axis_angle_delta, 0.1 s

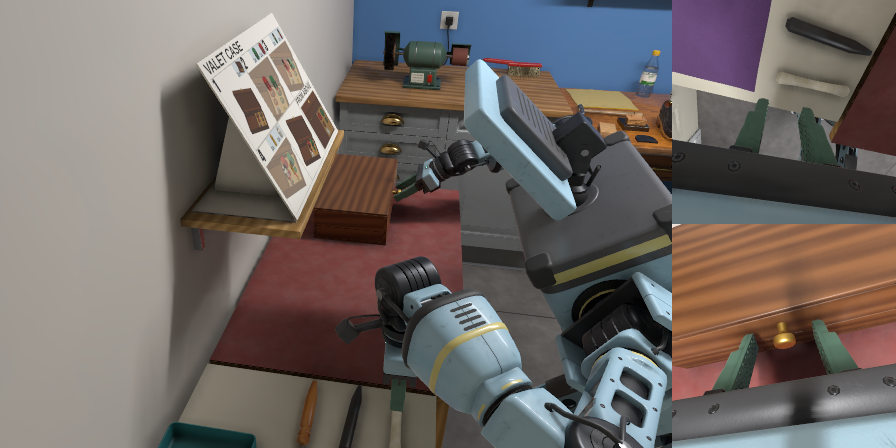R 455 -500 75, 79 0 -61, -3 -100 -4, 59. L 416 321 152, -1 1 -100, 1 -100 -1, 34. Base. Camera 430 918 818, 13 -84 -52, -99 -16 2

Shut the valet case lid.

right position: -1.0 0.0 1.9; rotation: 0.04 1.00 -0.03 0.7
left position: 0.0 0.0 0.0
base: 0.0 0.0 0.0
